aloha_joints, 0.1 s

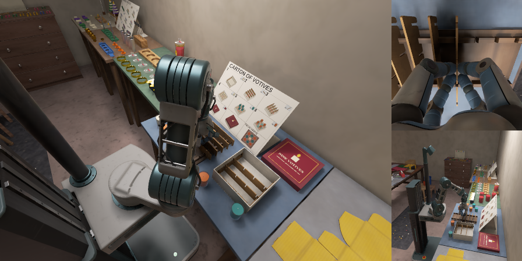R joints 62 -95 11 125 0 43 -96, 398 25 58, 0 1 -100, -63 78 0, 10, tips 0 -14 157, 15 0 158, 0 15 158, -14 0 158. Torso joints 541. Base. Camera 18 -337 694, 48 49 -73, 74 -67 4
[1.081, -1.658, 0.200, 2.184, -0.007, 0.756, -1.672, 0.06, 0.000, -0.014, 0.157, 0.015, 0.000, 0.158, 0.000, 0.015, 0.158, -0.014, 0.000, 0.158, 0.541, 0.000, 0.000, 0.000]

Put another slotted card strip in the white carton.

[1.080, -1.658, 0.201, 2.183, -0.007, 0.756, -1.672, 0.03, 0.000, -0.012, 0.157, 0.010, 0.000, 0.155, 0.000, 0.011, 0.155, -0.009, 0.000, 0.155, 0.541, 0.000, 0.000, 0.000]
